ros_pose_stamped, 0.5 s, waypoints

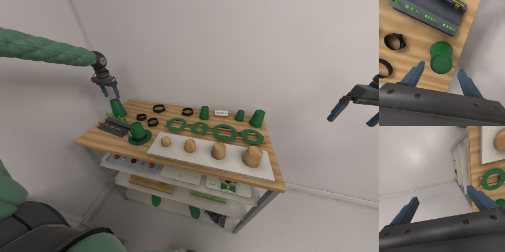R 638 -454 243, 0 0 -100, 0 100 0, 110. L 749 691 149, 0 0 -100, 0 100 0, 76. Base. Head 14 39. Camera 143 22 519, 74 19 -64, 25 -97 0
right_pose: {position: {x: 0.6375, y: -0.4538, z: 0.2431}, orientation: {x: 0.000, y: -1.000, z: 0.001, w: 0.001}}
right_gripper: {position: 0.1100}
left_pose: {position: {x: 0.7491, y: 0.6911, z: 0.1485}, orientation: {x: 0.000, y: 1.000, z: 0.002, w: 0.002}}
left_gripper: {position: 0.0760}
base: {forward: 0.0000, left: 0.0000, turn_left: 0.000}
head: {pan: 0.249, tilt: 0.687}

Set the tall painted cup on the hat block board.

right_pose: {position: {x: 0.6380, y: -0.4536, z: 0.2428}, orientation: {x: 0.000, y: -1.000, z: 0.001, w: 0.001}}
left_pose: {position: {x: 0.7496, y: 0.6903, z: 0.1094}, orientation: {x: 0.000, y: 1.000, z: -0.001, w: 0.000}}
base: {forward: 0.0001, left: 0.0000, turn_left: 0.000}
head: {pan: 0.251, tilt: 0.688}
